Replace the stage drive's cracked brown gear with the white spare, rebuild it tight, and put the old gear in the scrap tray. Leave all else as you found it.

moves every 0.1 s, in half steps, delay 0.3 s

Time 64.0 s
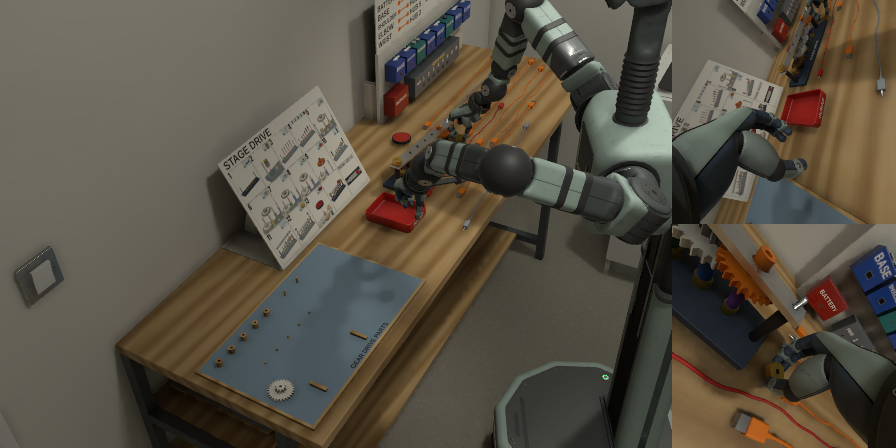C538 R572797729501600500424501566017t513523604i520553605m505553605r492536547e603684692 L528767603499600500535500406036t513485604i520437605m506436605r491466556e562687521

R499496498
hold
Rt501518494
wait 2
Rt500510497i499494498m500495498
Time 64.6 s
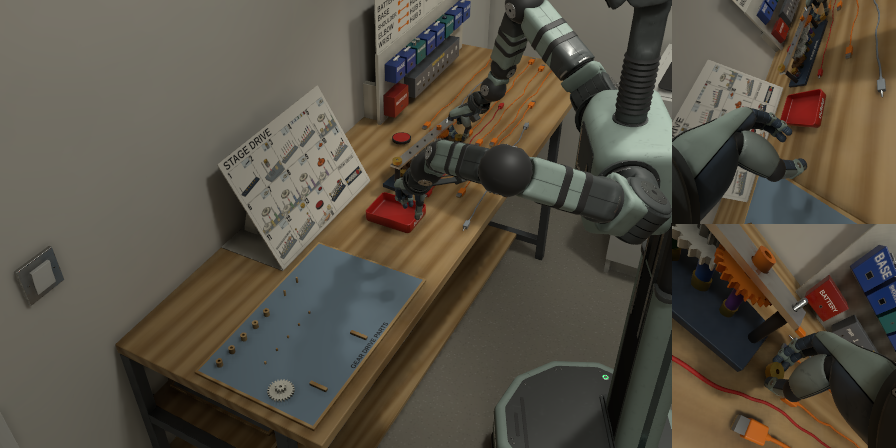C538 R572797729501600500424501565018t513523604i520553605m505553605r492536547e603684692 L528767603499600500535500406036t513485604i520437605m506436605r491466556e562687521

Rt500501500i500499500m500499500
Rt500499500i500501500m500501500
hold
Ri500501500m500501500
R504494498t501500500i500501500m500501500
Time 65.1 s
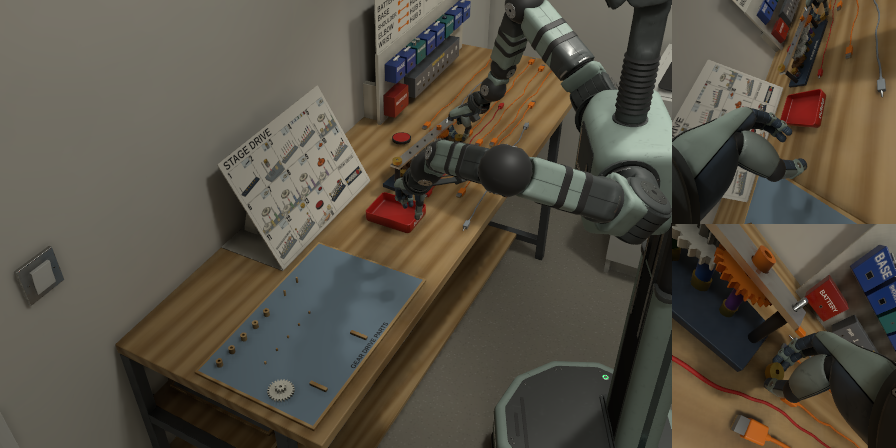C538 R572797729501600500424501565020t513521604i520554605m506554606r492536547e603684692 L528767603499600500535500406036t513485604i520437605m506436605r491466556e562687521

R504474498500506500500t500496500i500505500m500505500
R501450497500518500500t500492500i500509500m500510499r500499504
R501428497500540500500t499494500i500507500m500508499r500497505
R502416495502560499500t500497500r500498506
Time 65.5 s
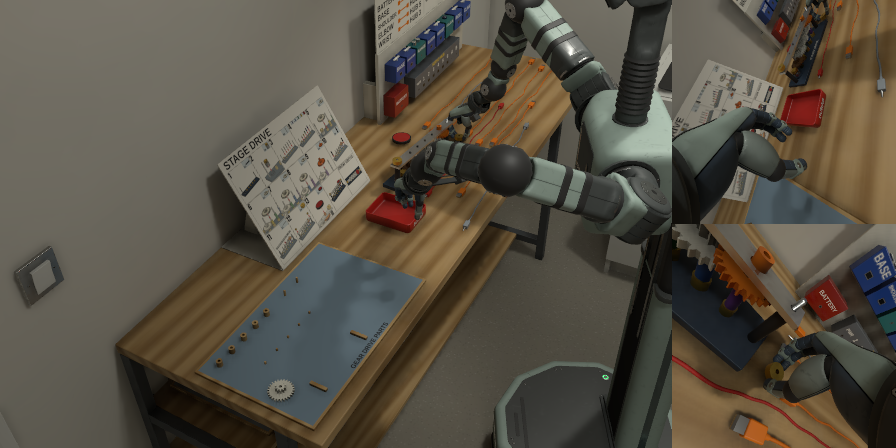C538 R572797729501600500425501566022t513520604i521556605m506555606r492536547e603684692 L528767603499600500535500406036t513485604i520437605m506436605r491466556e562687521

R498410492502572499500m500501500r500499505
R492416488500576500500t500501500i499500500
R473438466500584500500r500500502
R455464442500588500500
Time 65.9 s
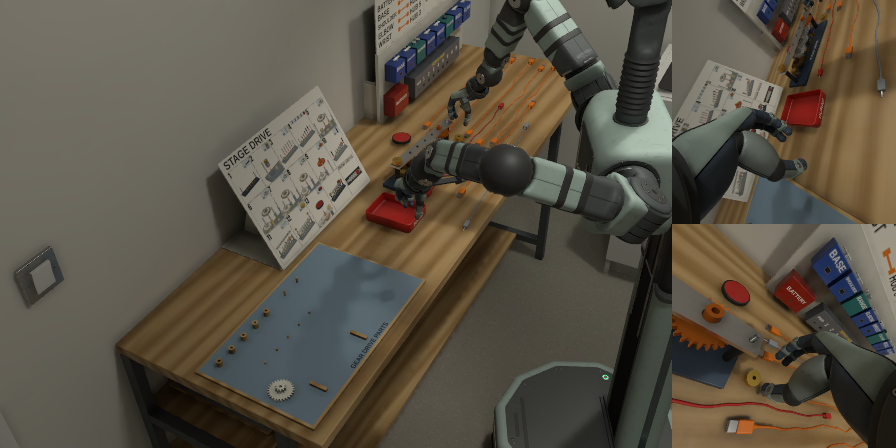C538 R572781729501600500451500587037t513514604i521563605m506564605r492534552e602673680 L528767603499600500535500406036t513485604i520437605m506436605r491466556e562687521

R440484425502592499500r500500501
R434496416501590497500
R432502413499588498500
R432500413500588500500
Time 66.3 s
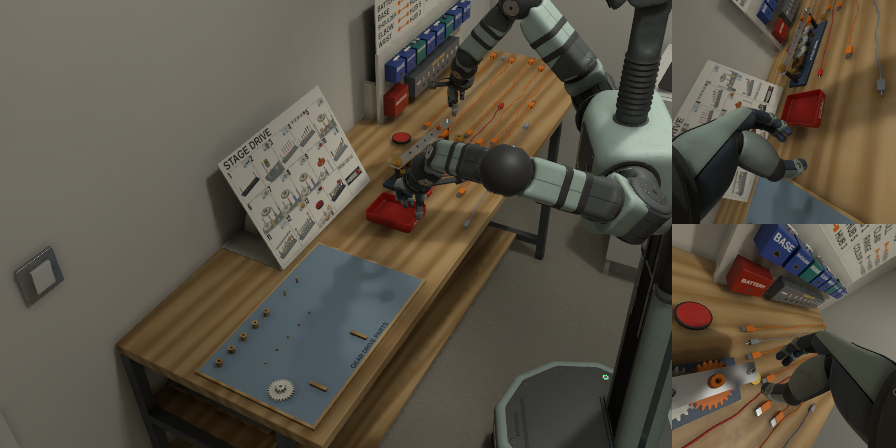C538 R565769721499600500512500599036t513515604i520563605m506564605r492534555e593668660 L528767603499600500535500406036t513485604i520437605m506436605r491466556e562687521

R435500414500588500500
R435500416498588501500
R435502416498588501500
R434502412498588501500
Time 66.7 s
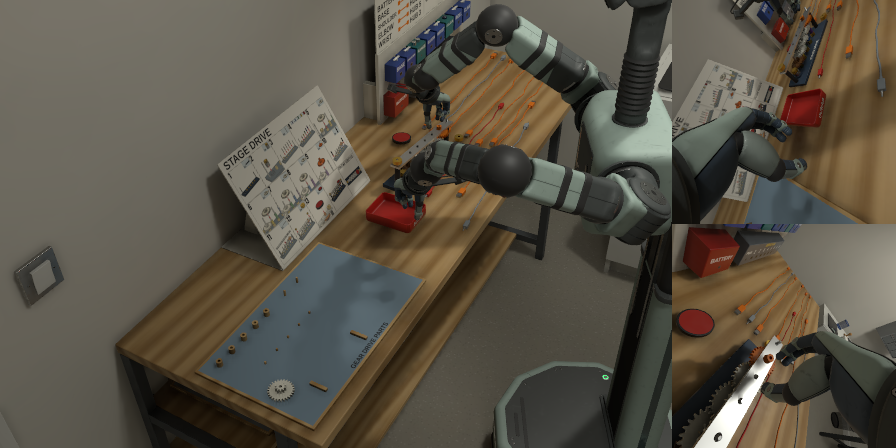C538 R549769702500600501571500571036t513515604i520563605m506564605r492534555e580678649 L528767603499600500535500406036t513485604i520437605m506436605r491466556e562687521

R434500412498588501500e462612498
R436500417498586501500e475600518
R449504431499576498500e487586533
R465508450499562498500e495568536
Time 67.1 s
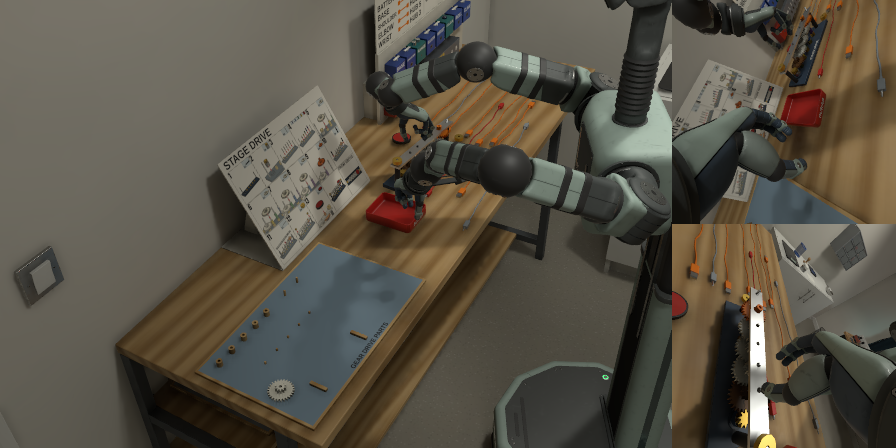C538 R534770684499600500599501513036t513515604i520563605m506564605r492534555e569697645 L528767603499600500535500406036t513485604i520437605m506436605r491466556e563687521

R484506476498538501500e499538527
R497502495e501518515
Re501508506
hold
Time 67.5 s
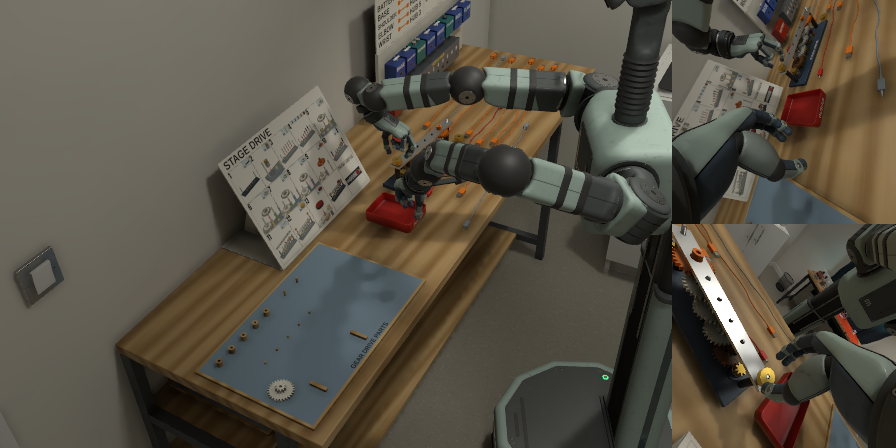C538 R523771670500600501593500462036t513515604i520563605m506564605r492534555e565714649 L528766603499600500535500406036t513485604i520437605m506436605r491466556e562687521

hold
R504498500500500500500
hold
R507504501t500503500i500497500m500497500
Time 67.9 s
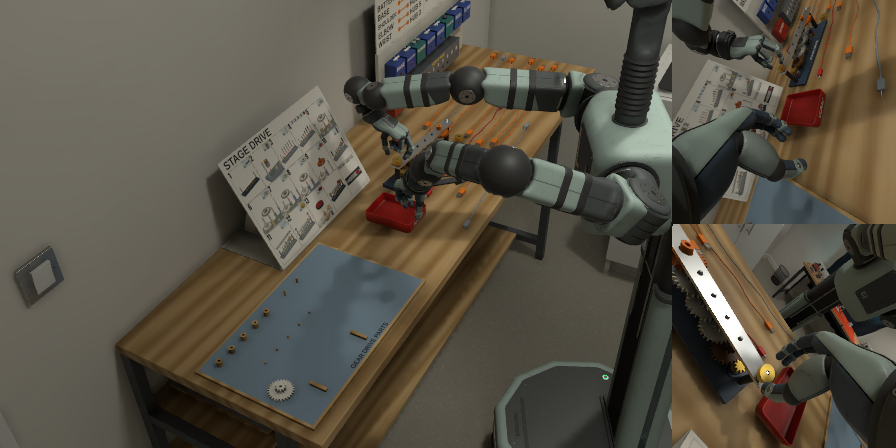C538 R523771670500600500592500460036t513515604i520563605m506564605r492534555e566715651 L528767603499600500535500406036t513485604i520437605m506436605r491466556e563687521

R507512501t500505500i500495500m500495500
R507520501e501508506
R506520499t500504500i500495500m500495500
R505514497t500503500i500495500m500495500
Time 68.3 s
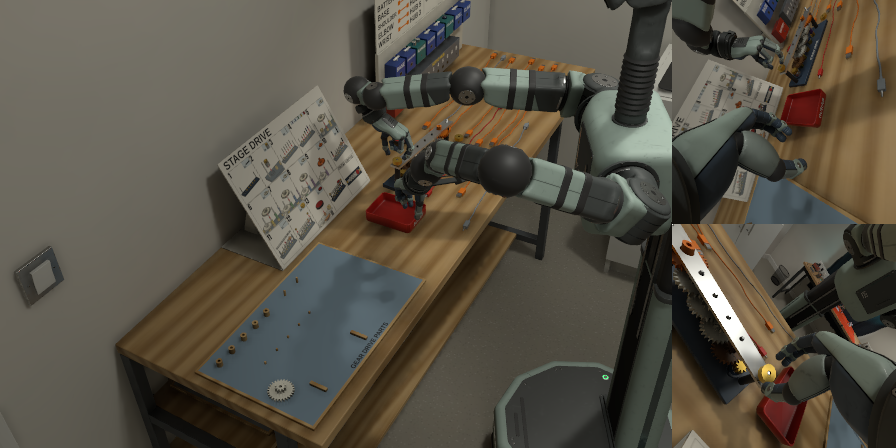C538 R523772671500600500592500460033t513516604i520562605m506562605r492534555e566715651 L528767603499600500535500406036t513485604i520437605m506436605r491466556e563687521

Rt499503500i500495500m500495500
Rt499503500i500497500m500498500
Rt500504500i500501500m500501500
Rt500504499i500497499m500497499
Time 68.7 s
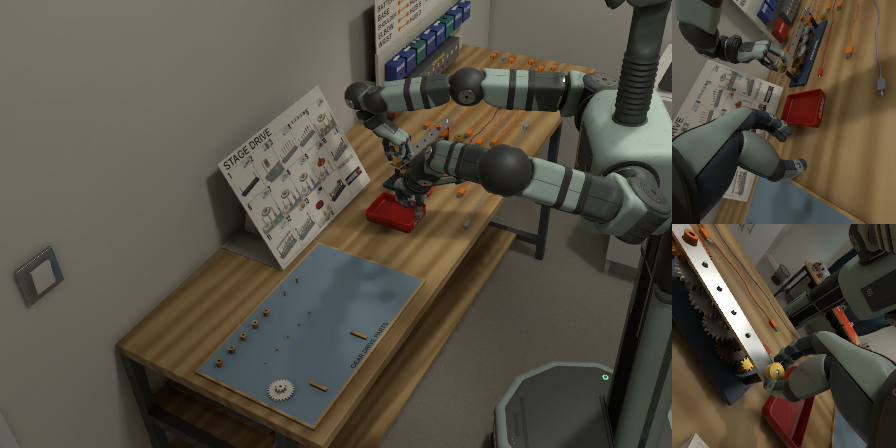C538 R523776671500600500592500460022t513521604i520556605m506557605r492534555e566716652 L528767603499600500535500406036t513485604i520437605m506436605r491466556e562687521

Rt501513496i499491497m499492497r500500498
Rt502521492i498486496m499487495
Rt502523492i498486496m499487495r500500497
R505498497500480500500t503523491
R505498497500446500500i498486495r500500498
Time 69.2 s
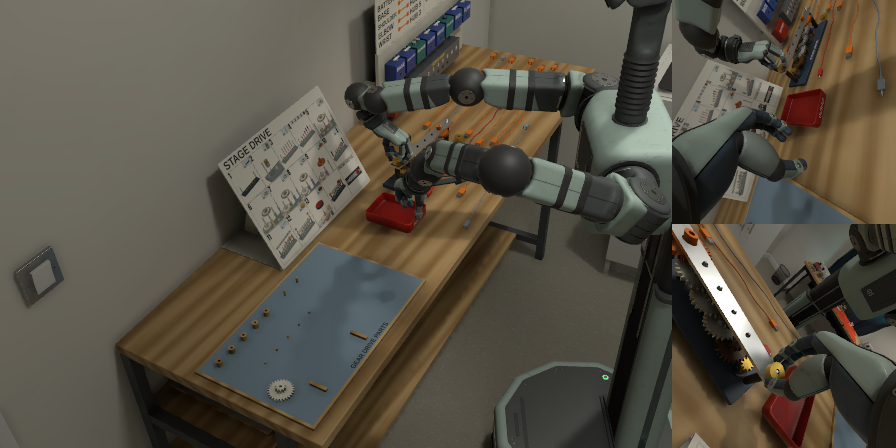C538 R523776671500600500592500460019t513524604i520555605m505555605r492534554e566716652 L528767603499600500535500406036t513485604i520437605m506436605r491466556e562687521

R504498498501422502500r500500498
R504498498501414502500r500500498
R504498498500412500500t500516495i498490497m501492497r500500498
R504498498500412500500r500500498
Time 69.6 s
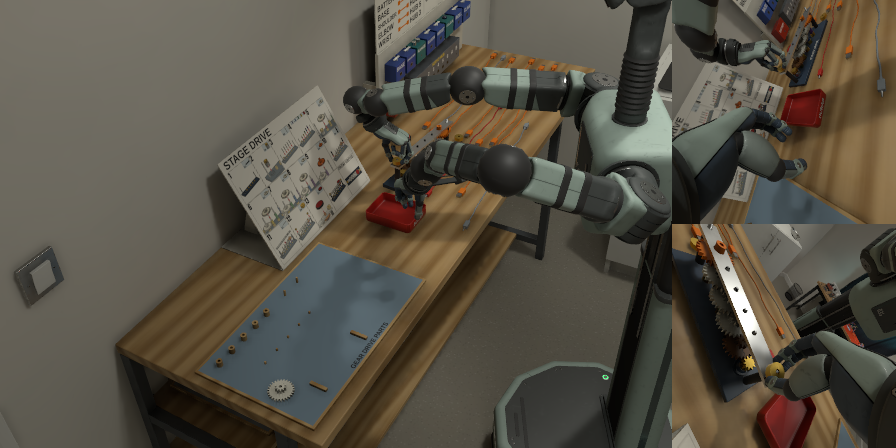C538 R523776671500600500599500485017t514524604i520554605m504554605r492534552e565714649 L528767603499600500535500406036t513485604i520437605m506436605r491466556e562687521

R504500498500414500500t499520493i498488496m501491496r500500498
R504500498501412502500t500522492i498487496m500490496r500501498
R504498498500432500500t500524491i498486495
R504498498500468500500
